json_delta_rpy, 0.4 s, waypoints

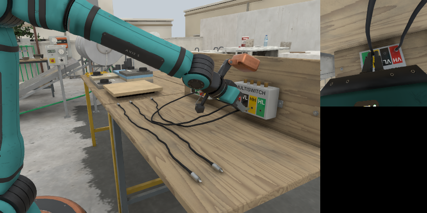R 846 81 86, 73 28 -62, -35 93 1, 7. Camera 525 -599 317, 6 95 -30, 100 -8 -3

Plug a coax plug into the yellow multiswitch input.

{"arm": {"position": {"x": 1.3, "y": 1.0, "z": -0.6}, "rotation": {"roll": -0.3, "pitch": -0.3, "yaw": 0.5}, "grip": 0.00}}
